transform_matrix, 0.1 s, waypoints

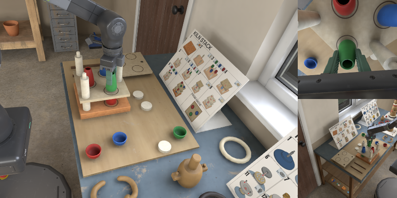R 493 107 167, 1 0 -100, 48 88 0, 34. Base. Camera 386 -615 724, 27 70 -66, 96 -25 13
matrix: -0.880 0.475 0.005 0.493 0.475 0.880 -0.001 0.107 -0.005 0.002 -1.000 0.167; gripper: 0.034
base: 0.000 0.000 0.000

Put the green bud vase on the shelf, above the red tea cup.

matrix: -0.879 0.476 -0.006 0.493 0.476 0.879 0.002 0.107 0.006 -0.001 -1.000 0.161; gripper: 0.029
